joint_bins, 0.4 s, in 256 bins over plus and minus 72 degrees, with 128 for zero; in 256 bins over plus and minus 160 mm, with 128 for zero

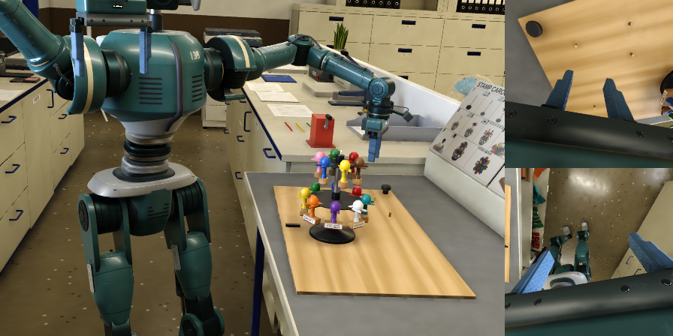R joints -21 135 48 96 -46 99 -142, 388 -269 480, 0 0 -100, 0 -100 0, 110. L joints 63 108 -80 93 98 -74 13, 255 624 165, 0 0 -100, 47 -88 0, 45. Torso joints 480. Base. Camera 1334 -678 621, -75 58 -30, 60 80 5

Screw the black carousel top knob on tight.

128 128 128 128 128 128 128 255 124 117 113 90 142 141 115 104 128 128 128 128
